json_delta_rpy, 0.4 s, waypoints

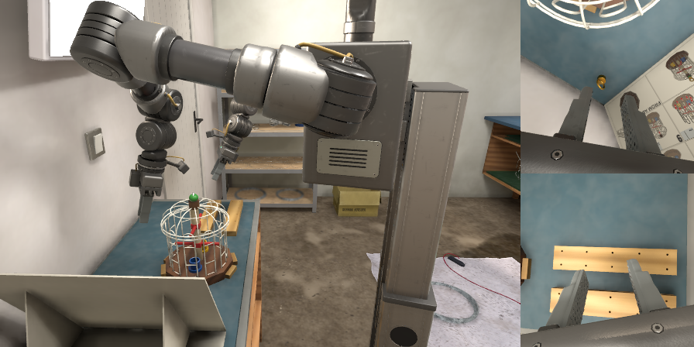R 548 -276 1020, 42 24 -87, 49 -87 0, 44. L 538 172 1070, 20 18 -96, -66 75 0, 33. Base. Camera 22 800 1451, 29 -90 -34, -95 -30 -1

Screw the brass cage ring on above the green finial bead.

{"right": {"position": {"x": -0.1, "y": 0.0, "z": 0.0}, "rotation": {"roll": 0.0, "pitch": 0.1, "yaw": 0.0}}, "left": {"position": {"x": 61.3, "y": 57.8, "z": -71.2}, "rotation": {"roll": -5.3, "pitch": 5.9, "yaw": 24.9}}, "base": {"forward": -0.1, "left": 0.0, "turn_left": 0.0}}
